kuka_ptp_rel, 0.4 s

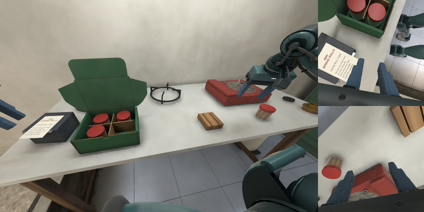R joints 146 97 -113 111 -99 109 -137, 352 -518 154, 29 -18 -94, 53 85 0, 67. L joints 107 62 -82 95 -61 99 -50, 439 273 178, -1 -38 -92, -100 0 1, 28. Torso joints 249. Base. Head -19 36. Camera 112 -29 373, 77 -27 -58, -33 -94 0

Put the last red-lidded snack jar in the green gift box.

R: PTP_REL {A1 -2.82, A2 2.61, A3 6.30, A4 -14.33, A5 -7.08, A6 0.24, A7 -15.01}
